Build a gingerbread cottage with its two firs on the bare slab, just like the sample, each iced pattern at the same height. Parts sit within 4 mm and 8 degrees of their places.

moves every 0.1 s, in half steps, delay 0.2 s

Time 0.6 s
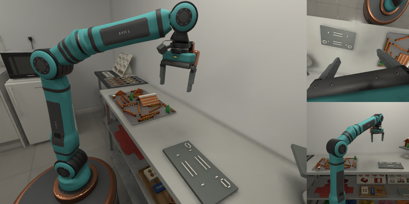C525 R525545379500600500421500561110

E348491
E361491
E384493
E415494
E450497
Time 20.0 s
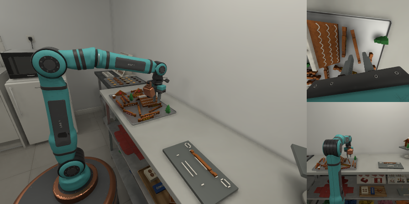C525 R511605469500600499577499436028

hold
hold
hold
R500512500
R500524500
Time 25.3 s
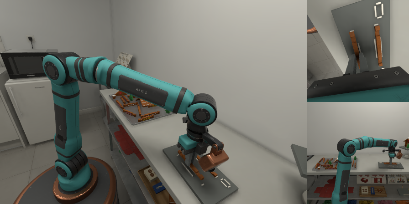C525 R542609344500600500589500545011

hold
hold
R497502501503498499500
R497508501
R498510499
R498508499
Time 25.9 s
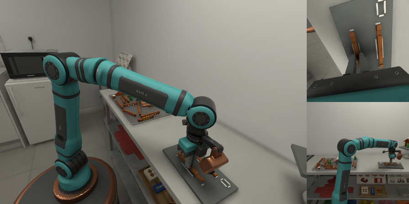C525 R542611344500600500589500546011

R498506499
R496506500
R496508500
R498506499
R498504499
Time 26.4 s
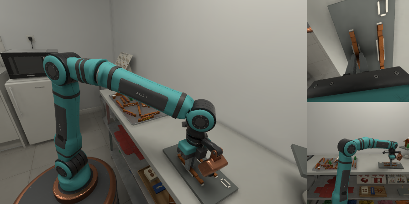C525 R542613344500600501589499546011

hold
hold
R497500501502500501513
hold
hold
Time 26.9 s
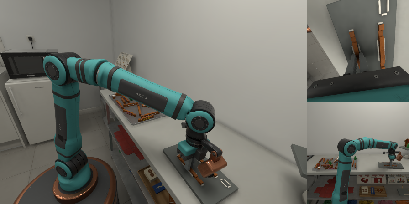C525 R542614344501600501589499546011

hold
R496492500
R494468503498498499500
R485444515498496499500
R465438545498490499500
R442450576497486501504
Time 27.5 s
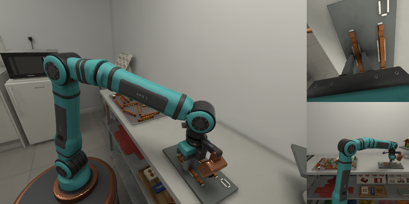C525 R542614344500600501589499546024

R426470598498484499500
R418484610500484500500
R415494612500486500500
R415498614502486501500
R414498613502486501500
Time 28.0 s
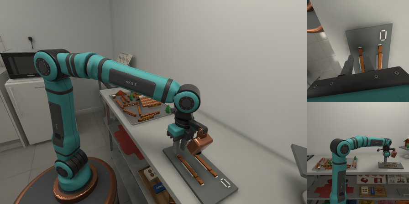C525 R532605358501600499584500554028

R414498613502486501500
R415498613502488501500
R416498614500488500500
R415498614501488498500
R415498614503486500500
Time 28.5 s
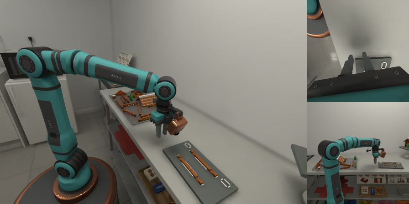C525 R515605382500600499578500562028

R413498615503486500500
R415498614502486501500
R416498615501486501500
R415498615501486501500
R414498615501486501500
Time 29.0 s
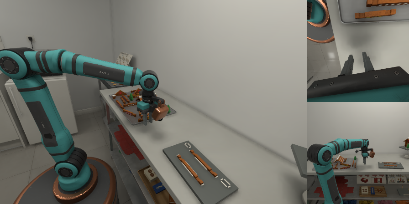C525 R498605406501600499572500569028

R416498614503488500500
R415498614503488500500
R416500613503486500500
R421508608501484502500
R430518594501484502500
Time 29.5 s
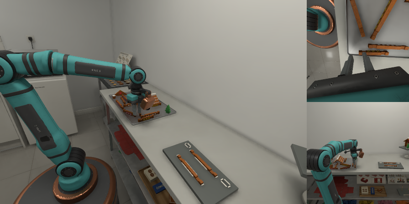C525 R481605429501600499565500576028

R448530569501488502500
R467532542503492500500
R485524521
hold
hold
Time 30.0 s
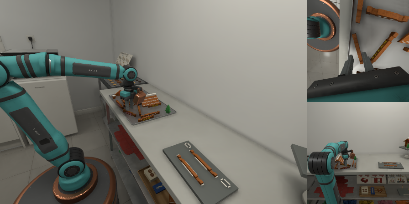C525 R468609447501600499558500582028

R497500500
hold
hold
R499514498
R499526498
R499530498
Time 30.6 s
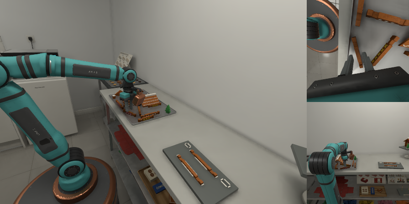C525 R467611448501600500557500582028

R499522498
hold
hold
hold
R499498498500500500488
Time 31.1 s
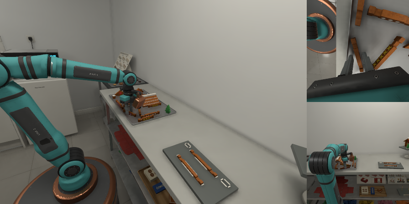C525 R467616448500600500557500582028

hold
hold
hold
R500498500500500500484
hold
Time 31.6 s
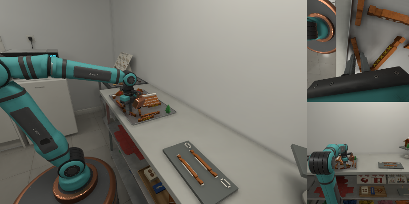C525 R467616448500600500557500582016

hold
hold
R499482498500498500500
R498452497
R512430482500490500500
R534426457500476500500
